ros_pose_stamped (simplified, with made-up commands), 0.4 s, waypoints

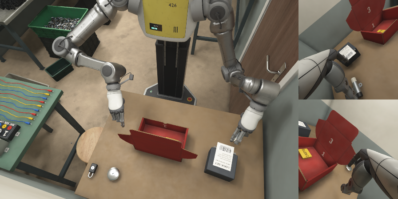R 593 -90 1014, 23 9 -97, 90 37 25, 40, tips 12 12 134, 16 89 135, 7 47 80, -11 44 71. L 487 449 953, 0 -1 -100, -97 23 0, 104, tips 9 10 133, 26 -110 136, 7 -113 135, -11 -43 71. Base. Camera 925 203 1808, -49 -21 -84, -28 96 -7
right_pose: {position: {x: 0.5933, y: -0.0896, z: 1.0139}, orientation: {x: 0.553, y: 0.824, z: 0.103, w: 0.069}}
right_gripper: {position: 0.0405}
right_thumb: {thumb_x: 0.0122, thumb_y: 0.0116, thumb_z: 0.1337}
right_index: {index_x: 0.0165, index_y: 0.0893, index_z: 0.1355}
right_middle: {middle_x: 0.0070, middle_y: 0.0473, middle_z: 0.0801}
right_ring: {ring_x: -0.0108, ring_y: 0.0437, ring_z: 0.0712}
left_pose: {position: {x: 0.4867, y: 0.4489, z: 0.9527}, orientation: {x: 0.620, y: -0.785, z: 0.003, w: 0.003}}
left_gripper: {position: 0.1037}
left_thumb: {thumb_x: 0.0087, thumb_y: 0.0105, thumb_z: 0.1329}
left_index: {index_x: 0.0258, index_y: -0.1104, index_z: 0.1355}
left_middle: {middle_x: 0.0066, middle_y: -0.1129, middle_z: 0.1352}
left_ring: {ring_x: -0.0110, ring_y: -0.0433, ring_z: 0.0711}
base: {forward: 0.0000, left: 0.0000, turn_left: 0.000}

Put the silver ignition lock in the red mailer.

right_pose: {position: {x: 0.5935, y: -0.0898, z: 1.0140}, orientation: {x: 0.553, y: 0.824, z: 0.103, w: 0.069}}
right_gripper: {position: 0.0404}
right_thumb: {thumb_x: 0.0129, thumb_y: 0.0118, thumb_z: 0.1337}
right_index: {index_x: 0.0165, index_y: 0.0894, index_z: 0.1355}
right_middle: {middle_x: 0.0067, middle_y: 0.0473, middle_z: 0.0798}
right_ring: {ring_x: -0.0108, ring_y: 0.0437, ring_z: 0.0714}
left_pose: {position: {x: 0.4813, y: 0.4756, z: 0.9378}, orientation: {x: 0.618, y: -0.786, z: 0.003, w: 0.002}}
left_thumb: {thumb_x: 0.0089, thumb_y: 0.0101, thumb_z: 0.1330}
left_index: {index_x: 0.0260, index_y: -0.1125, index_z: 0.1353}
left_middle: {middle_x: 0.0072, middle_y: -0.1126, middle_z: 0.1357}
left_ring: {ring_x: -0.0110, ring_y: -0.0436, ring_z: 0.0711}
base: {forward: 0.0001, left: 0.0000, turn_left: 0.000}
